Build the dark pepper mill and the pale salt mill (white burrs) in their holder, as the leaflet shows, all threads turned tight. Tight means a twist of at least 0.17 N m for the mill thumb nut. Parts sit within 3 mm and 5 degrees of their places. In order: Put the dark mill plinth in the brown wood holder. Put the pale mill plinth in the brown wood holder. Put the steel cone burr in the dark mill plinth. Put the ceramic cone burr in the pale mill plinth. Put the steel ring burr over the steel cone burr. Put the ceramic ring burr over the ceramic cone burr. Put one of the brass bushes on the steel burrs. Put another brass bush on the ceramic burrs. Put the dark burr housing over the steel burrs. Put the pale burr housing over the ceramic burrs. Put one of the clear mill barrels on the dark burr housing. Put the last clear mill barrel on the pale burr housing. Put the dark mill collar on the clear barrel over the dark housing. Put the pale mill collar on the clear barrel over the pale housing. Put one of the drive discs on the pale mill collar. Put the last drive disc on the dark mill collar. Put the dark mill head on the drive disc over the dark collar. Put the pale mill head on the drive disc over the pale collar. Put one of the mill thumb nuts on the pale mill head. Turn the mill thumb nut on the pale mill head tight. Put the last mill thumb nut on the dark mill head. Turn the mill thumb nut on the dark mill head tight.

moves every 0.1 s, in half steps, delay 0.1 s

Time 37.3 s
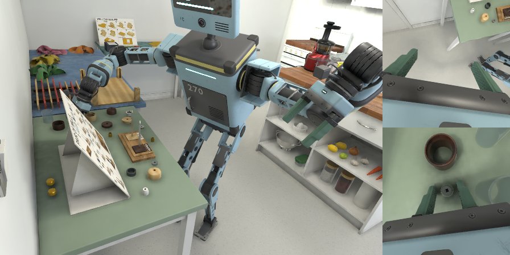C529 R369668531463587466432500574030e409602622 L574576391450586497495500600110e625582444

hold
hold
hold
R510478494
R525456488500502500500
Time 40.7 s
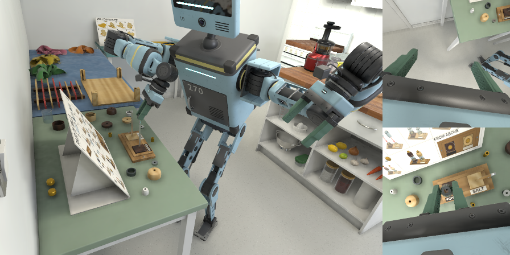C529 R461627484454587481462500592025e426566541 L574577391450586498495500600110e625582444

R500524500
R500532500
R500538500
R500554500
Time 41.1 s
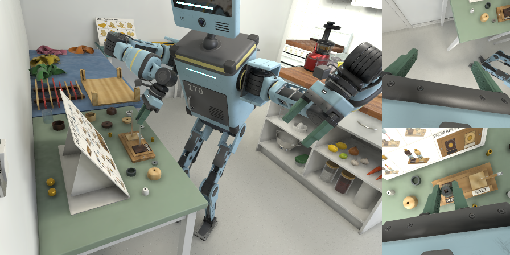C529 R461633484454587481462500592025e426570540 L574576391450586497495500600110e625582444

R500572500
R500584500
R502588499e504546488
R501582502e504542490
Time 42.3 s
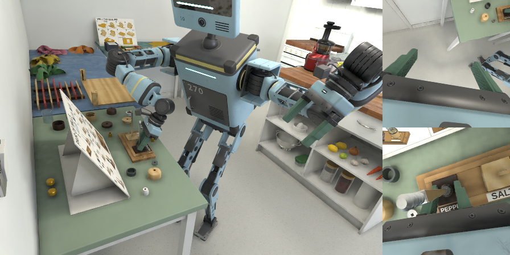C529 R461663484454587480461500592037e427587536 L574576391450586497495500600110e625582444

hold
hold
R513484501
R529462502500500500505
R536450494500496500500
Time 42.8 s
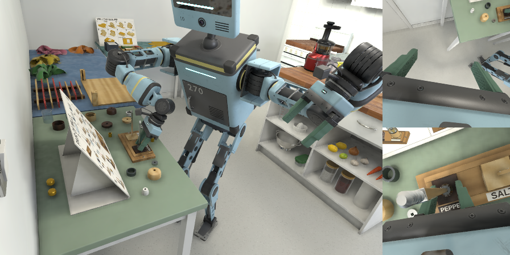C529 R463660484454587480461500592039e429585535 L574577391450586497495500600110e625582444

R537452485500488500500
R534460472500482500500
R531468460500476500500
R527478444502474499500
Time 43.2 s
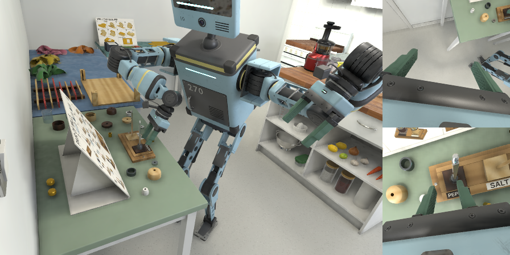C529 R470651480456587476452500588042e432581532 L574576391450586497495500600110e625582444

R524486430500474500500e528488478
R521496418500474500500e535494473
R520502408500474500500
R521506395500476500500
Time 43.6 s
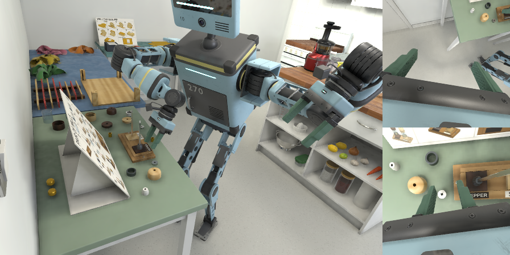C529 R476649464462587468436500577042e439580526 L574576391450586497495500600110e625582444

R520508382499474498500
R516512382499474498500
R508518389498474501500
R501522400498474501500
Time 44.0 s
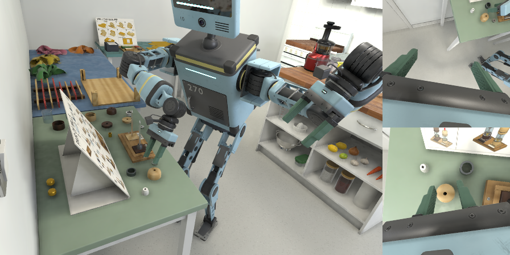C529 R479650440468587462423500564042e452586519 L574576391450586497495500600110e625582444

R496524413499474498500
R490524431499476498500
R488524447498480501500
R491516471498490501500
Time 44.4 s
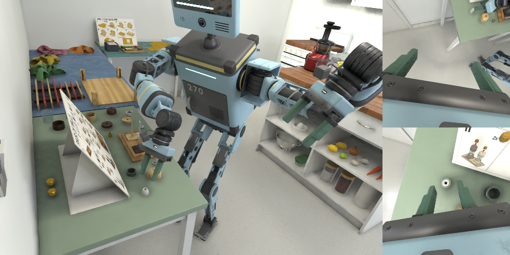C529 R478655423476587457413500549042e461593515 L574576391450586497495500600110e625582444

hold
hold
hold
R501526502
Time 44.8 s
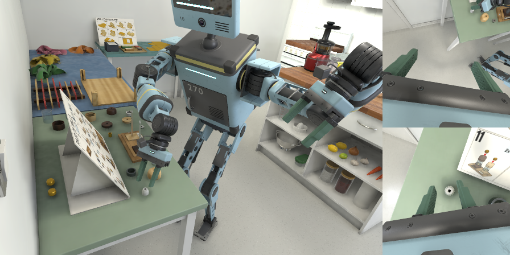C529 R477656421477586455411500546042e462594515 L574576391450586497495500600110e625582444

R501548504
R501556504
R499548503
R501532502
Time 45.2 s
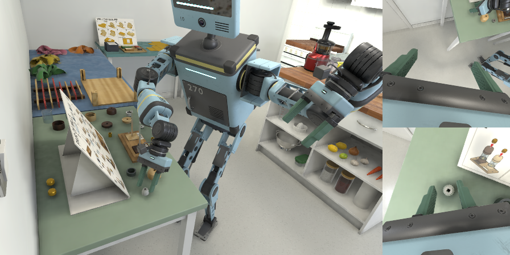C529 R477666421477586455411500546042e464600515 L574577391450586497495500600110e625582444

R500514500
hold
R500502500
R500502500500500500460
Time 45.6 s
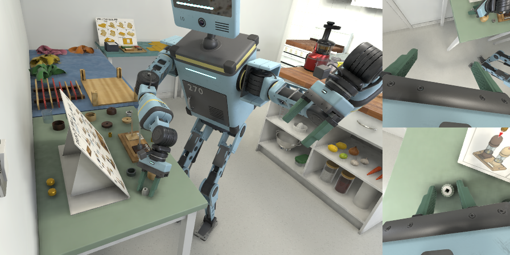C529 R477669421477586455411500546042e464601516 L574576391450586497495500600110e625582444

R500502500500500500460
R498502501500500500466
hold
hold
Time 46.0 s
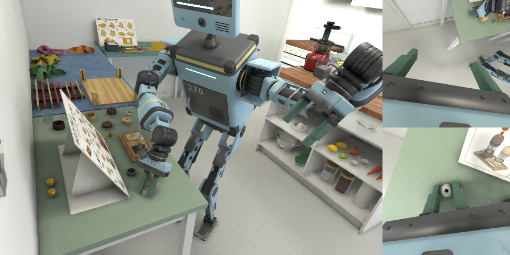C529 R478669421477586455411501546025e464601516 L574576391450586497495500600110e625582444

hold
R494480511502498499500
R487456522502492499500
R481438540500478500500
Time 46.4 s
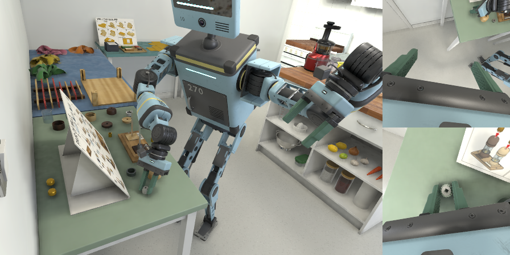C529 R476664424478586455410500544025e458597517 L574577391450586498495500600110e625582444

R478434558500464500500e395438544
R472430576502456499500e384434565
R468428588502452499500e385440580
R466428593502448499500e395448589
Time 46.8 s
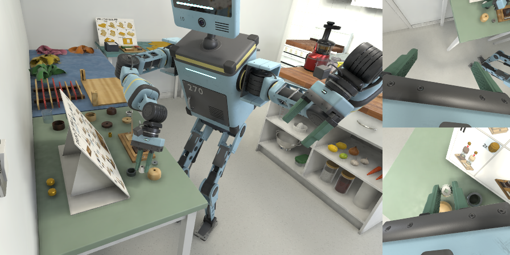C529 R471650439492586450401500515025e435584530 L574576391449586498495500600110e625582444

R465428596501448497500
R465428596501448497500
R465430596502448499500
R468436594502448499500
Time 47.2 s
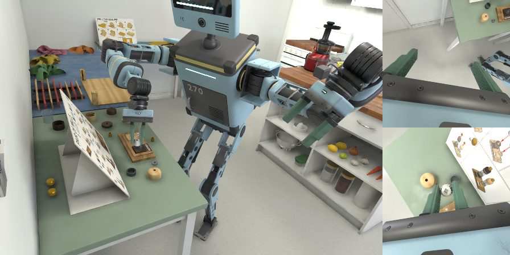C529 R463634459511586450403500477025e416576551 L574576391450586498495500600110e625582444

R470446592503448497500
R469458590503446497500
R467468591501446497500
R467482595501448497500
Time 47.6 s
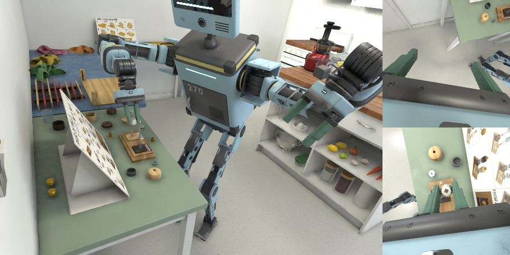C529 R456625479529586458418500443025e407577572 L574576391450586498495500600110e625582444

R466492598501448497500e479516588
R466502598502446499500
R468508592502448499500
R473514578501454497500
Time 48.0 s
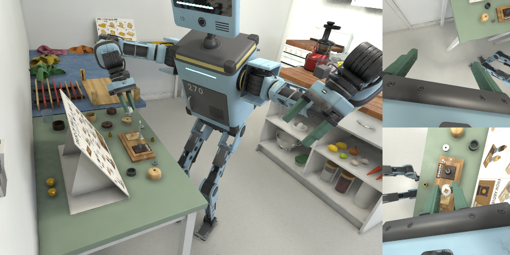C529 R449624499542586472445500417025e404581589 L574576391450586497495500600110e625582444

R477512561501462497500
R486508536501476497500
R496502512500490500500
hold
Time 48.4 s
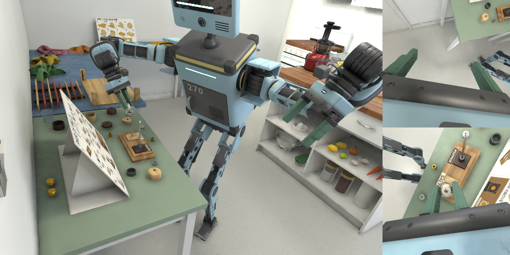C529 R445626508547586480461500408025e403583594 L574576391450586497495500600110e625582444

hold
R517502495500502500500
R531502492
R528504493
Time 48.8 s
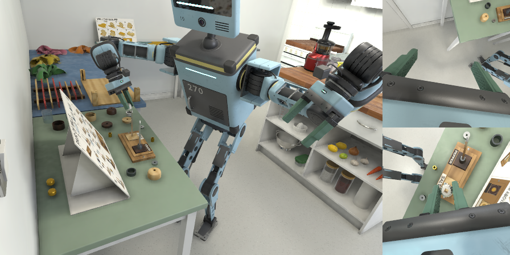C529 R449626507547586480461500408025e404583592 L574576391450586497495500600110e625582444

R514506497
R504514500
R502522499
R500530500e500504496
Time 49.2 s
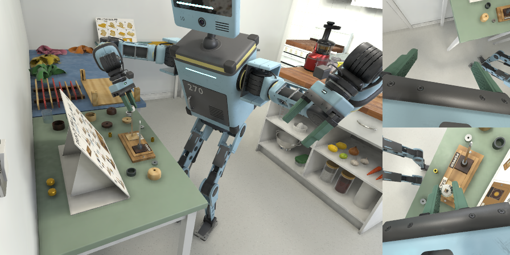C529 R451629506547586480461500408025e403584591 L574576391450586497495500600110e625582444

R500538500
R500554500
R500572500
R500584500
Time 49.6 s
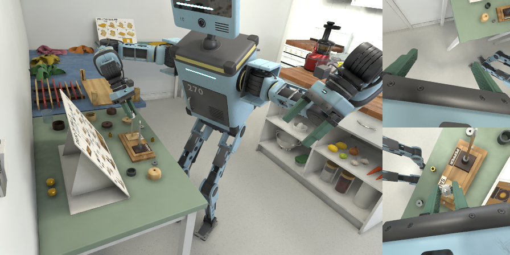C529 R451641506547586480461500408025e403588591 L574576391450586497495500600110e625582444

R500588500
R502582499e503528490
R503570501
R500548500
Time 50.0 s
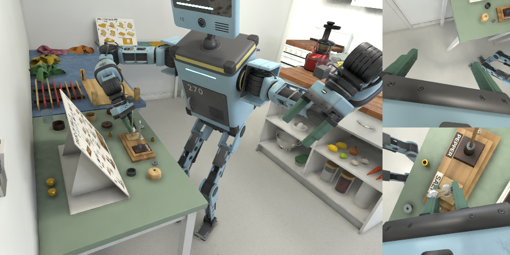C529 R451658506547586480461500408025e404595590 L574576391450586497495500600110e625582444

R500530500
R500516500
R502508499500500500513
R502504499
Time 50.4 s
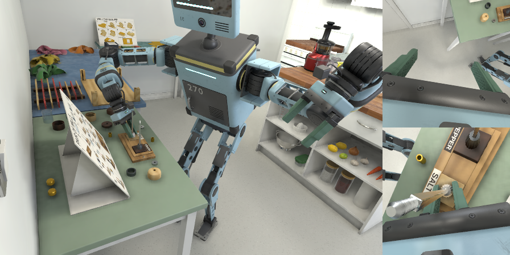C529 R451662506547586480460500408033e404597589 L574576391450586497495500600110e625582444

hold
hold
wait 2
R491478504
R481448507502500499518
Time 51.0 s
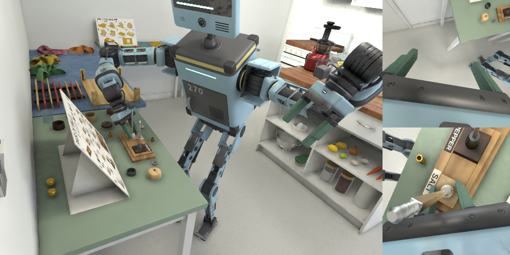C529 R451662506547586480460500408038e404596590 L574576391450586497495500600110e625582444

R471414509500502500500
R467396513
R466396511500504500500e498456529
R469408504500506500500e500460517
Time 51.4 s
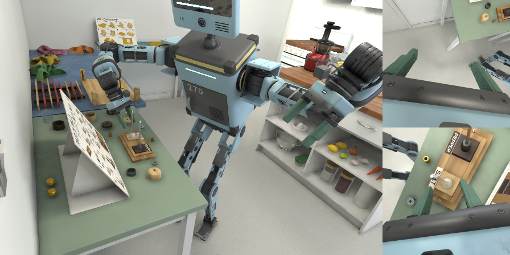C529 R444643509546586479459500409055e403588596 L574576391450586497495500600110e625582444

R476428492502506499500e501468502
R482446481502506499500e500478489
R488466470500506500500
R492478458500508500500
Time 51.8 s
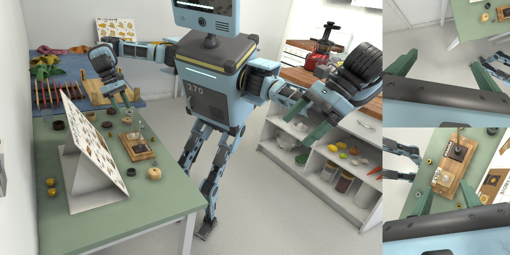C529 R440629507545586478455501411055e403583595 L574577391450586498495500600110e625582444

R498494445500508500500
R503510437501506502500
R507526424499506503500
R510540412498506501500
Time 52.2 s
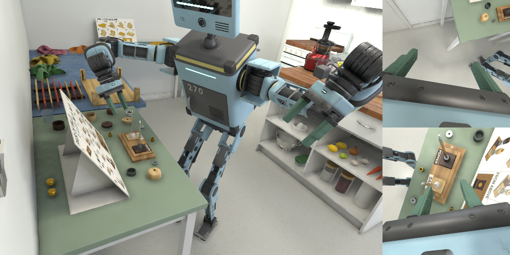C529 R439628494544586475451500413055e404584582 L574576391450586497495500600110e625582444

R516548403500506500500
R519552400500508500500
R524554404498508501500e531518410
R533556409498506501500
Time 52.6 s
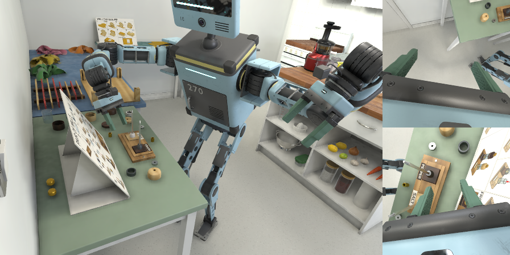C529 R443639474543586473446501416055e410588562 L574576391450586497495500600110e625582444

R538552416499506503500
R542552427499508503500
R551556433498508501500
R557558439498506501500
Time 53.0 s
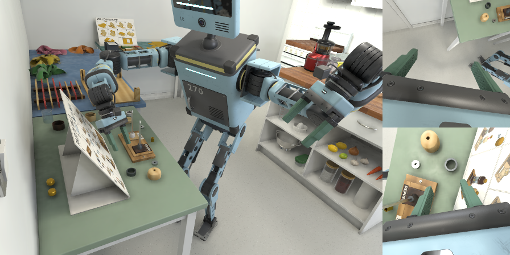C529 R452650457541587471442500418055e419594546 L574576391450586497495500600110e625582444

R554550451498506501500
R540534465
R520518481
R507506495500502500500
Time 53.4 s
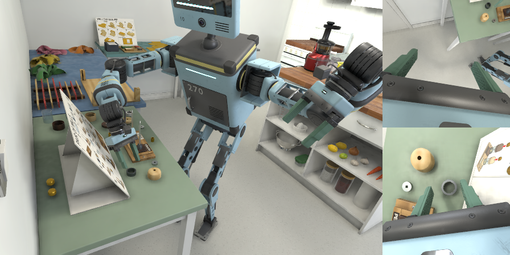C529 R462659447540586469440500420055e426599538 L574576391450586497495500600110e625582444

hold
hold
R498516501
R496534500
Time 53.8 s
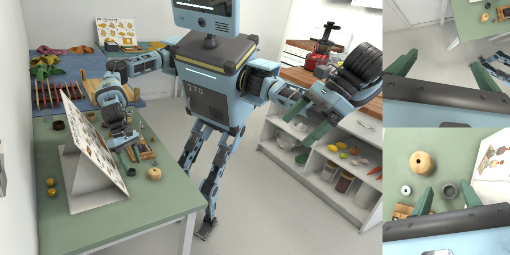C529 R462660447540586469439500421055e426599538 L574576391450586497495500600110e625582444

R496542500
R497534499
R498522501
R500512500
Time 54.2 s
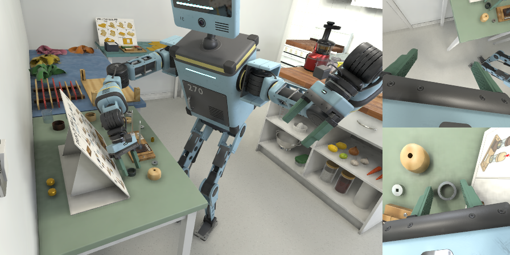C529 R461668447540586469439500421055e428603538 L574576391450586497495500600110e625582444

hold
hold
hold
R500500500500500500460
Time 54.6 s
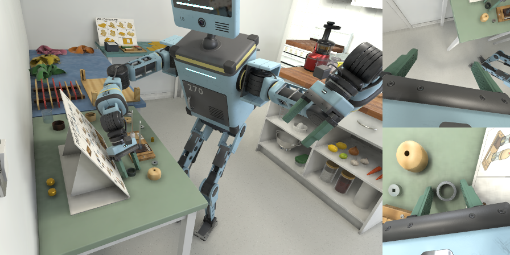C529 R461668447540586469439500421055e428604538 L574576391450586497495500600110e625582444

R500500500500500500460
R500500500500500500460
R500500500500500500490
R500500500500500500490
R500500500500500500490
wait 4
R500472506500498500500
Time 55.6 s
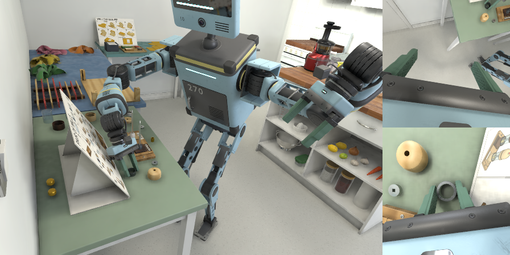C529 R461668447540586469439500421037e428604538 L574576391450586497495500600110e625582444

R501440513500496500500
R499408524500492500500e471442520
R501388536500488500500
R503378546500486500500
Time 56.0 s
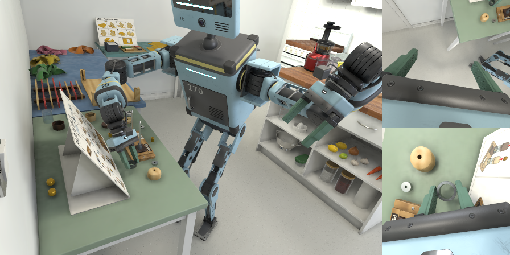C529 R461654451541586471442499418037e422593542 L574576391450586498495500600110e625582444

R503378551502484499500
R502386555502484499500
R503398557500484500500
R502422559500484500500
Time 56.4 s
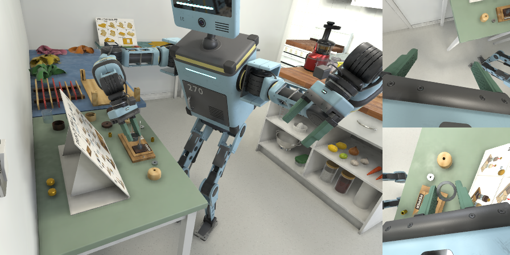C529 R462629462543587475452499412037e416581551 L574576391450586498495500600110e625582444

R504442563501484497500
R503468568501484497500e478484543
R504492569502484499500e478492547
R504518559502484499500
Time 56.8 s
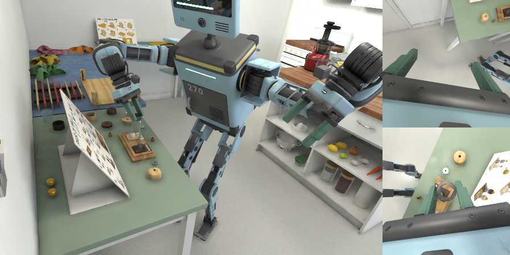C529 R463619476546586480462499407037e411578560 L574577391450586498495500600110e625582444

R503540540500486500500
R502576521
R500598506500496500500
R501614502e499552498
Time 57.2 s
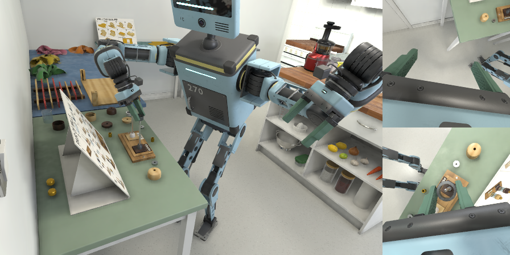C529 R463631483548587484470499405037e409585564 L574576391450586497495500600110e625582444

R501616502e503552497
R501596502e504544499
R500568500e504532499
R500538500e502518499
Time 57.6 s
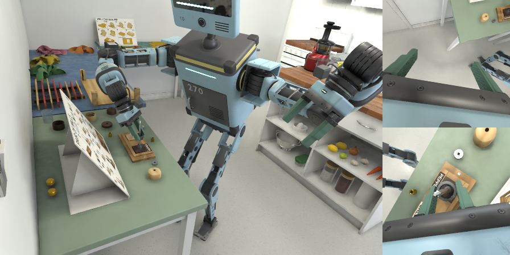C529 R463653483548587485470499404037e410595563 L574576391450586497495500600110e625582444

Re500504500
hold
hold
R501504502501500497500
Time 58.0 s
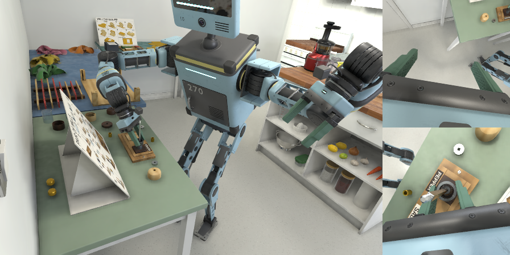C529 R463656483547587485470499405037e410595563 L574576391450586497495500600110e625582444

R503510503
R503516501
R502520499
R500522500
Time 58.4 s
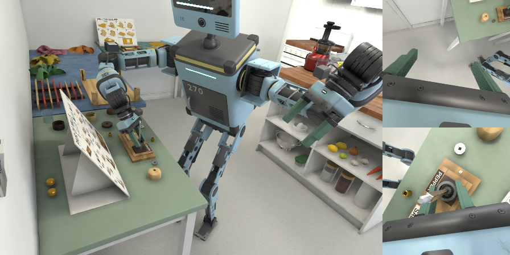C529 R463658483548586485470500405037e410597563 L574576391450586497495500600110e625582444

R501522502
R500516500
R500510500500502500513
hold
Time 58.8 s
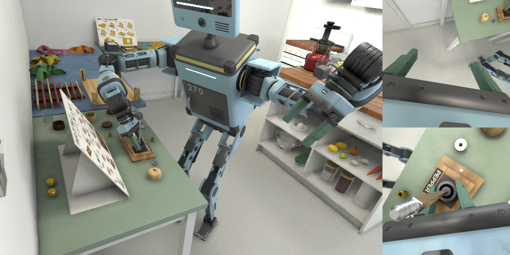C529 R464662483548586485470500405037e411599563 L574576391450586497495500600110e625582444

R500502500500500500500
hold
hold
hold
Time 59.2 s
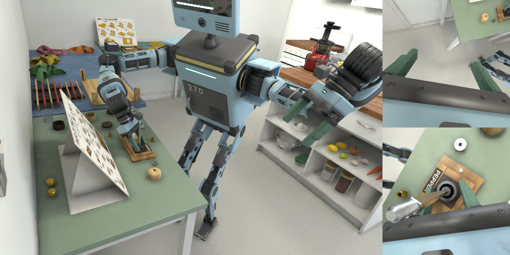C529 R464662483548586484470500405050e411599563 L574576391450586497495500600110e625582444

R491476504
R479444506500500500505
R469410508
R466394511e487446522
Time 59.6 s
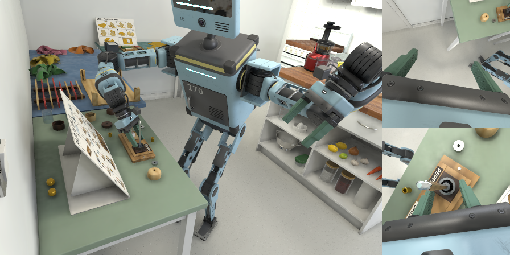C529 R460651485548586484470500405055e409594566 L574576391450586497495500600110e625582444

R465398514
R468412517
R471430524
R475442534
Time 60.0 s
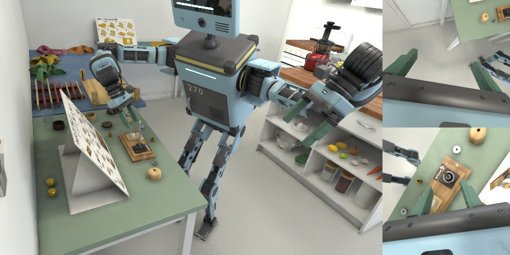C529 R453632489548586484470499405055e406585572 L574576391450586497495500600110e625582444

R476456544
R477468550
R480482557
R482492568e492492568
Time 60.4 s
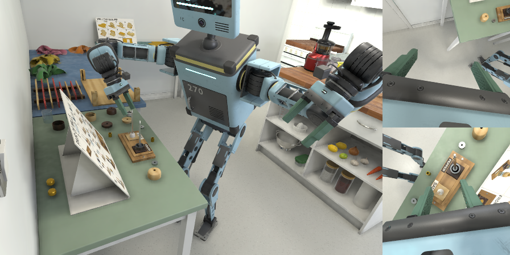C529 R448625499548586484470499405055e404583583 L574576391450586498495500600110e625582444

R482504578
R482514589
R481526604
R478528618
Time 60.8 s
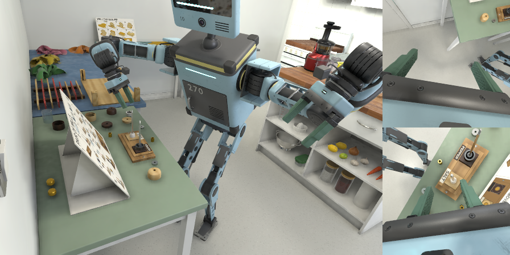C529 R443627518548586484470499405055e404584603 L574577391450586498495500600110e625582444

R479530627
R479528627
R478528625
R478528618
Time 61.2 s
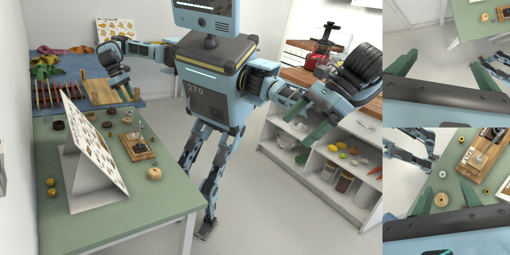C529 R438634546548586484470499405055e412587632 L574576391450586498495500600110e625582444

R481532604
R484536586
R489540569e541502555
R492546557e533508541
